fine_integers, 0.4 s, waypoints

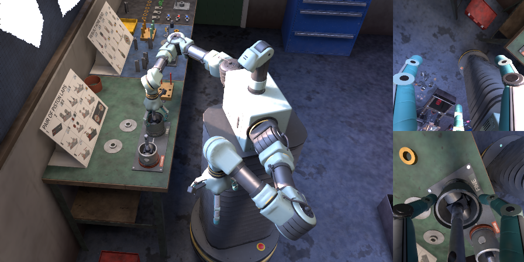R 388 -329 98, 0 0 -100, -17 99 0, 89, tips 0 -54 147, 45 25 147, -45 25 147. L 305 367 385, 0 0 -100, 72 -70 0, 142, tips 0 82 147, 71 -41 147, -71 -41 147. Base. Camera 551 954 1390, -20 -65 -73, -96 27 2
38825,-32911,9845,2704,-31269,-21,8861,0,-5390,14672,4473,2525,14673,-4508,2519,14681,30458,36722,38512,-28940,-12207,3,14210,0,8199,14658,7108,-4104,14653,-7108,-4104,14653,0,0,0

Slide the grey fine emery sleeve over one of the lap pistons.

38788,-32894,9663,2755,-31295,-28,8282,0,-5391,14572,4473,2523,14772,-4507,2517,14781,30398,36796,38507,-29011,-12232,57,14210,0,8202,14656,7110,-4105,14652,-7109,-4104,14653,9,-2,2
